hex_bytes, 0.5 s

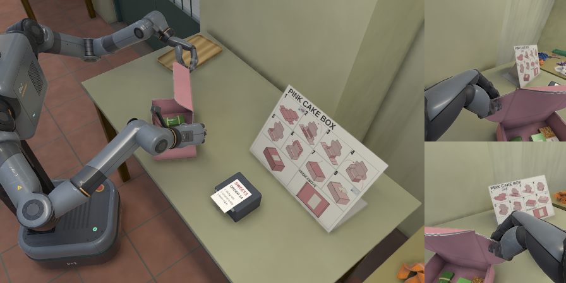R -61 904 796, 0 71 71, 100 -2 2, 0, tips 17 37 123, 24 51 125, 6 51 124, -13 50 121. L -92 905 1107, 14 71 -69, -98 2 -18, 0, tips 17 -38 123, 24 -52 124, 6 -53 124, -13 -52 121. Base. Camera 1107, 0 77 63, 100 0 0

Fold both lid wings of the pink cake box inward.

80779C8075167F7B30FF17FC7CE8197FF81B80D80081980880080080080B86D801AE27F14CCFFF7FC82E8168067DE80C8007F4807800800800800800800
